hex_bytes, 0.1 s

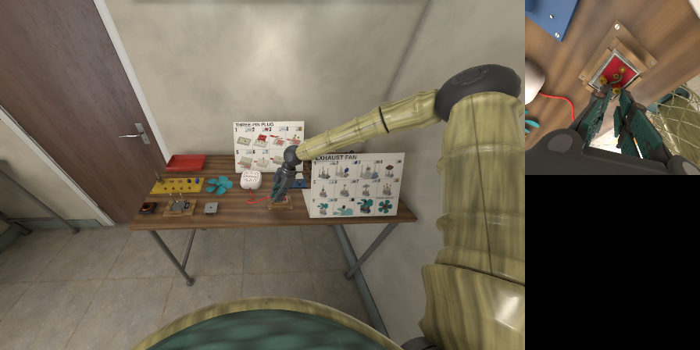R 69 636 571, -26 96 -13, 43 0 -90, 17. Camera 708, 0 66 75, 100 0 0

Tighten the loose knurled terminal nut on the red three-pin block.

7FB81A7F176A7FF613D93
